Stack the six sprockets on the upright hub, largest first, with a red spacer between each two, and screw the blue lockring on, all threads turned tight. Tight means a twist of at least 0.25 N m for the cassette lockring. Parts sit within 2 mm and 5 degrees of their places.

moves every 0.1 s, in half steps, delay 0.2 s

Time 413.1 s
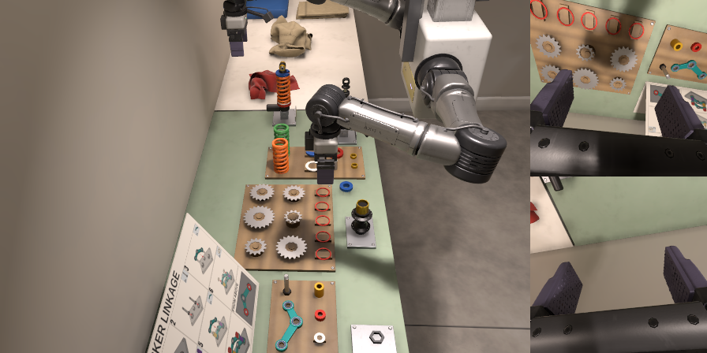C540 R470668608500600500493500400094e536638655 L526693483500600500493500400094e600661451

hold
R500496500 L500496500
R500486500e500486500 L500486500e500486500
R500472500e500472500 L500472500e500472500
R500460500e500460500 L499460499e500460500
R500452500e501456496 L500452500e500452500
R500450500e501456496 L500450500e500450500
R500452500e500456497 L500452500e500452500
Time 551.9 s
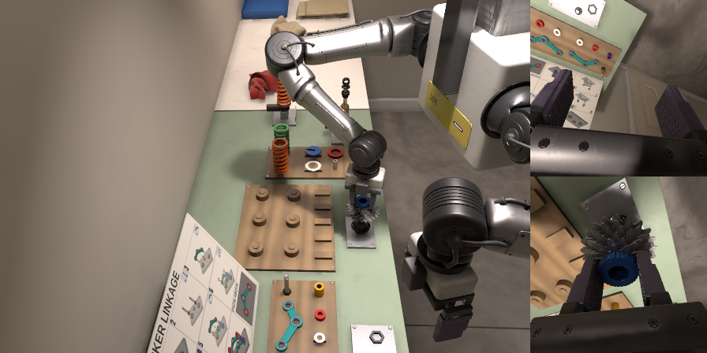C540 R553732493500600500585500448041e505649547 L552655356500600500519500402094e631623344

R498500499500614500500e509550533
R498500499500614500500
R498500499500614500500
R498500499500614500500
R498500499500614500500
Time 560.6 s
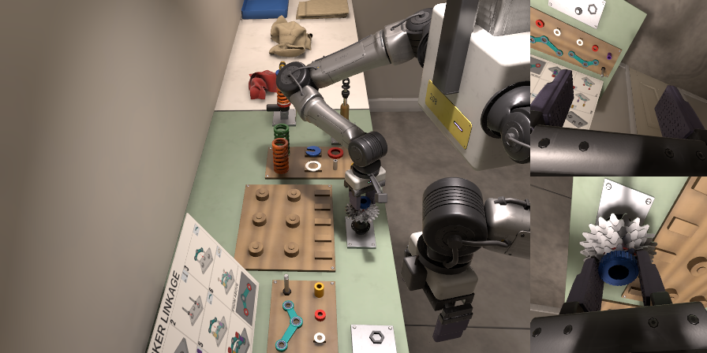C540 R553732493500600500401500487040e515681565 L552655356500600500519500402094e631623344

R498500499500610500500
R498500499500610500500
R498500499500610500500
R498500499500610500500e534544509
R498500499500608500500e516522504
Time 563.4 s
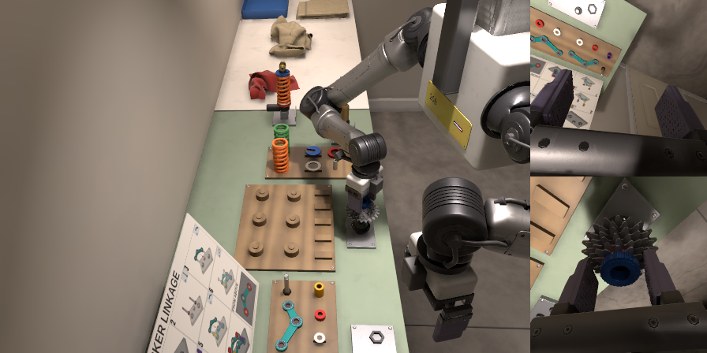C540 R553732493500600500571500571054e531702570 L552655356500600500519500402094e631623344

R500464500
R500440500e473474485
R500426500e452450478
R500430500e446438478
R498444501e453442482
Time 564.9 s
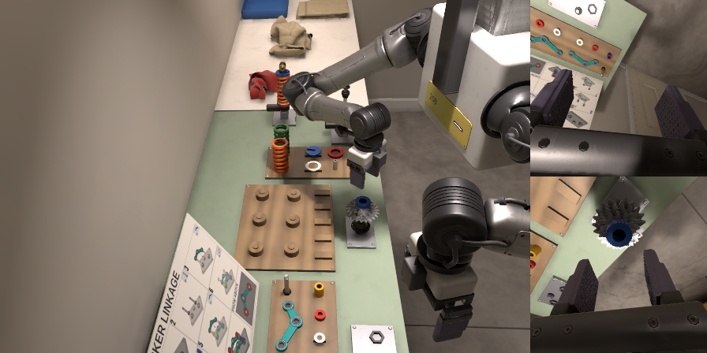C540 R553711493500600500571500571054e518686563 L552655356500600500519500402094e631623344

hold
hold
hold
hold
hold
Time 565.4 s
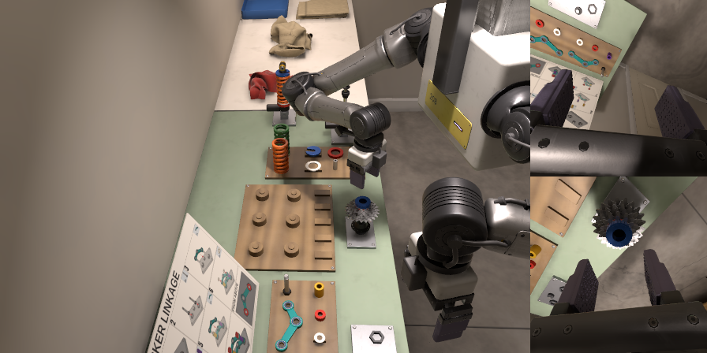C540 R553711493500600500571500571054e518686563 L552655356500600500519500402094e631623344

done
